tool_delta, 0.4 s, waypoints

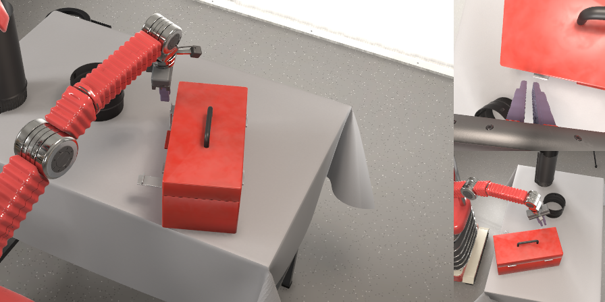R -82 1332 1608, 2 95 31, -6 31 -95, 12. Camera 2416, 5 69 72, 100 -7 0

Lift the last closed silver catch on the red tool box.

R512506518500501501500
